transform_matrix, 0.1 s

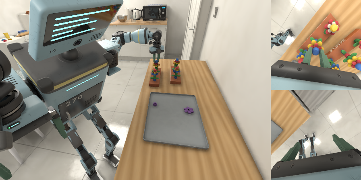R 420 -269 1145, 0 0 -100, 0 -100 0, 110. L 137 684 952, 1 -1 -100, 53 85 0, 25. Base. Camera 712 -247 1429, -54 61 -58, 77 64 -5
right matrix: 1.000 0.000 0.000 0.420 0.000 -1.000 0.000 -0.269 0.000 0.000 -1.000 1.145; gripper: 0.110
left matrix: -0.846 0.533 0.006 0.137 0.533 0.846 -0.005 0.684 -0.008 -0.001 -1.000 0.952; gripper: 0.025
base: 0.000 0.000 0.000

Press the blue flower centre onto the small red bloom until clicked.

left matrix: -0.846 0.533 0.006 0.137 0.533 0.846 -0.004 0.684 -0.008 0.000 -1.000 0.950; gripper: 0.024
